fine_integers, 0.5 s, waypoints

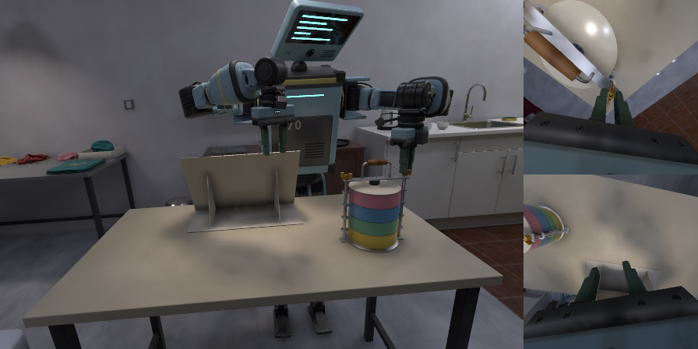R 503 -163 1130, -1 1 -100, 39 -92 -1, 42. L 515 221 1052, 1 -1 -100, -51 86 -1, 14. Base. Camera 1266 -239 1287, -96 4 -29, 6 100 -5
50291,-16331,113000,-30729,-6177,106,4191,51523,22132,105227,-8313,30198,-144,1368,0,0,0

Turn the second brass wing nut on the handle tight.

50302,-16353,112945,-30765,-6256,74,4191,51393,21872,105099,-15147,27514,-253,4168,-2,-3,3
